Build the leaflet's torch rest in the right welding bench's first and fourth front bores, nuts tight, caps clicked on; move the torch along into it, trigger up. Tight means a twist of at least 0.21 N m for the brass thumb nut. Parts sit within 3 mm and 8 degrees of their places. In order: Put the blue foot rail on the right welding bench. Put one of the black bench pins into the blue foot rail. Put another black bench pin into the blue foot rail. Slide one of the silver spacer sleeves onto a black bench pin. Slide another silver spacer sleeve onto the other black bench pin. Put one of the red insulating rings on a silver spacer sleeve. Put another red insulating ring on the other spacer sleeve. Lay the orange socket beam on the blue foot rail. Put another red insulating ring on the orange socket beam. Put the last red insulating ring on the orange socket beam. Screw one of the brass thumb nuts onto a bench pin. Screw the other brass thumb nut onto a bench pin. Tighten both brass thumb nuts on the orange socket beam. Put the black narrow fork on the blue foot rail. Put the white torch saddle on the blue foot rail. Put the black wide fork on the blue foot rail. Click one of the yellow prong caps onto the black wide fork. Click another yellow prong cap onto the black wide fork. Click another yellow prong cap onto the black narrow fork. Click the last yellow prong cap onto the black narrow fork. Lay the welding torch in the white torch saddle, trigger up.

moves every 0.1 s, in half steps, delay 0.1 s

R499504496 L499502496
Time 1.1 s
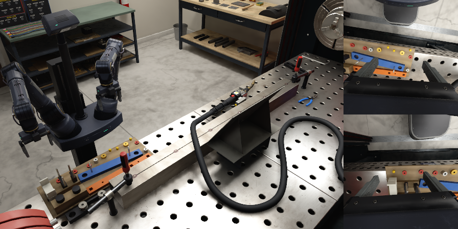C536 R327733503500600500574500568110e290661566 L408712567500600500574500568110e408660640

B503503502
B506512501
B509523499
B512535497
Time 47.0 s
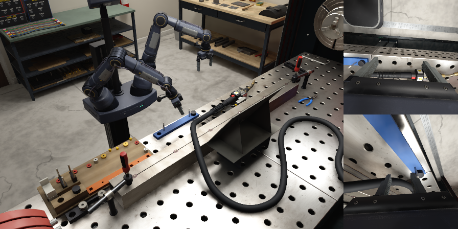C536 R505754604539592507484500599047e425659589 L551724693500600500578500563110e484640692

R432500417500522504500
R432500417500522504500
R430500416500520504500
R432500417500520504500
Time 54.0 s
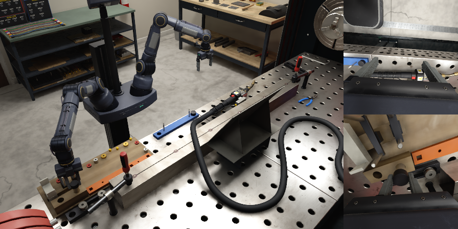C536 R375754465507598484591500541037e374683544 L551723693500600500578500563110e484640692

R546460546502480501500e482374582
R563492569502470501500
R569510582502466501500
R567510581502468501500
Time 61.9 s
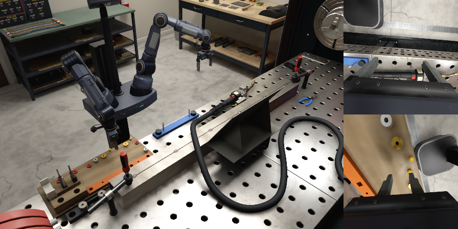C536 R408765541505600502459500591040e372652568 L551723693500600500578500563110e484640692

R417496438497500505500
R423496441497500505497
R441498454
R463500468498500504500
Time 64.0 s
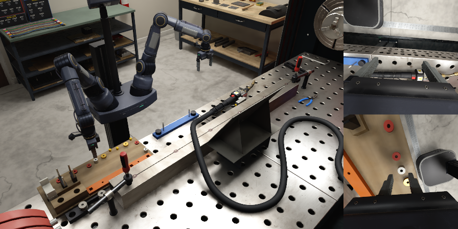C536 R384765524500600500459500591037e364654567 L551723693500600500578500563110e484640692

R499550497e486484522
R500552496e485484519
R500544496e479484521
R498532495e476478528
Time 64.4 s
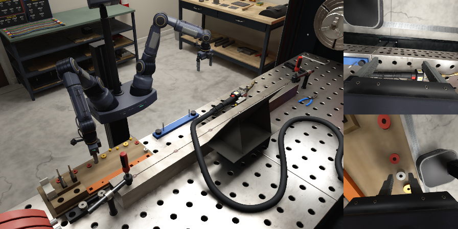C536 R384774525499600500460500591037e367658562 L551723693500600500578500563110e484640692

R500522496
R501512494
hold
hold
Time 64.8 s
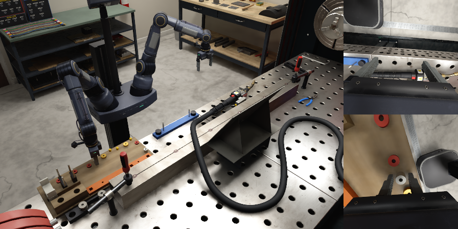C536 R384778525499600500459500591037e368661559 L551723693500600500578500563110e484640692

R498502495500500500463
hold
hold
hold
hold
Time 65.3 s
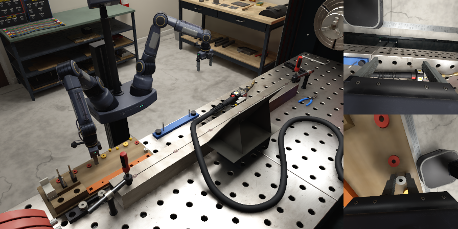C536 R384778525499600500459500591022e368661559 L551723693500600500578500563110e484640692

hold
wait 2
R501488494
R505472498
R525458512
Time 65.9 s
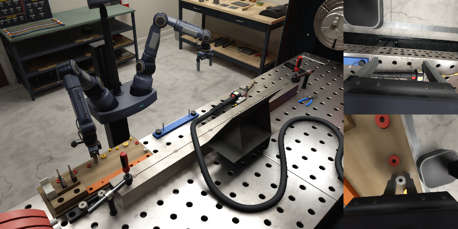C536 R384776525500600500460500591021e368660560 L551723693500600500578500563110e484640692

R548454529
R567464544
R580478553
R587484557
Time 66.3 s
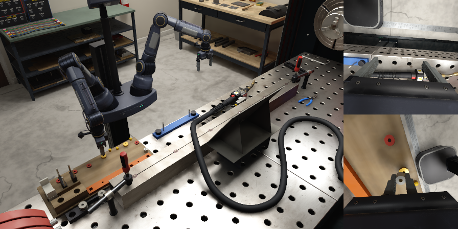C536 R395767533499600500460500591021e370654566 L551723693500600500578500563110e484640692

R589484558
R587484557
R584484558
R588484560
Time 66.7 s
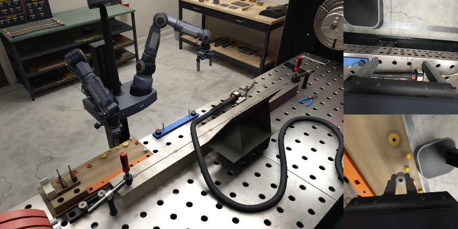C536 R414763547499600500460500591021e377651570 L551723693500600500578500563110e484640692

R589484558
R590484556
R591484559
R591484559
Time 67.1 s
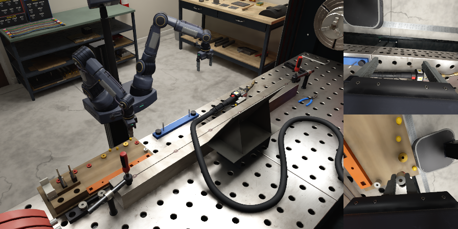C536 R433760561499600500460500591021e387649573 L551723693500600500578500563110e484640692

R589482558
R591482559501500498500
R591484559
R592484562
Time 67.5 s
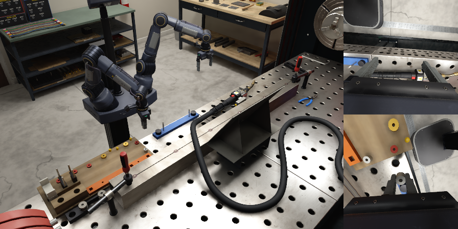C536 R452756574500600500460500591021e398650577 L551723693500600500578500563110e484640692

R592482562
R592482562
R591484559
R592484560
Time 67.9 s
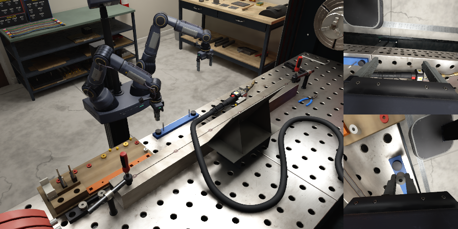C536 R471752588500600500460500592021e411653582 L551723693500600500578500563110e484640692

R590484561
R592484562
R592484560
R593484563
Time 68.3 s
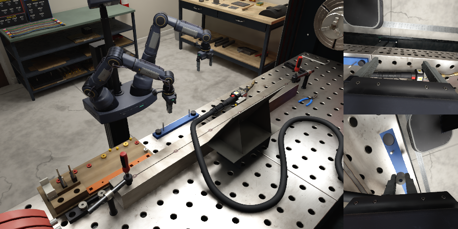C536 R490748602500600500460500592021e424658589 L551723693500600500578500563110e484640692

R592484562
R594484561
R592488560
R583510553
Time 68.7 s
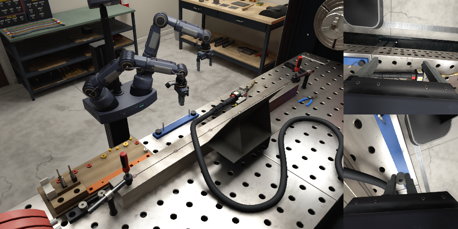C536 R509745615499600500459500591021e438667599 L551724693500600500578500563110e484640692

R573532545
R547540523
R524536506
R511520497
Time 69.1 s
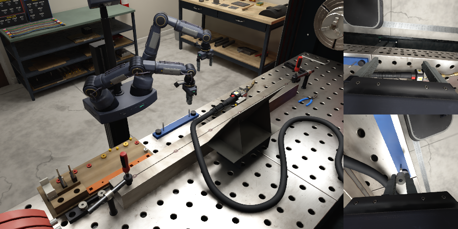C536 R520751623499600500460500591021e449681608 L551724693500600500578500563110e484640692

hold
hold
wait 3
R509500500
hold
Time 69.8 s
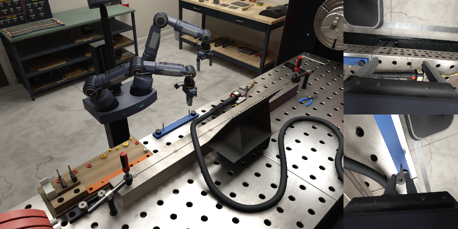C536 R520752623500600500460500591021e449682608 L551724693500600500578500563110e484640692

hold
hold
R507514499
R506528501
R507534499
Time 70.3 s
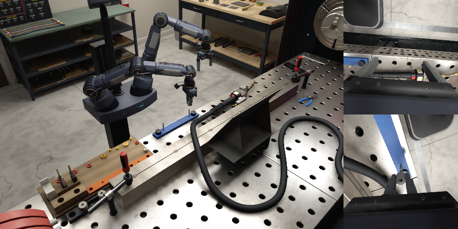C536 R520753624500600500460500591021e449682608 L551724693500600500578500563110e484640692

R507532499
R508524498
R508520498
hold
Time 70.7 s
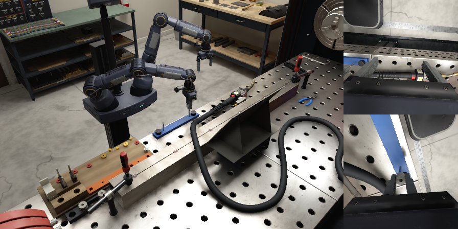C536 R520760624500600500459500591021e450684608 L551724693500600500578500563110e484640692

R507504499
hold
hold
R507512499
R507526499
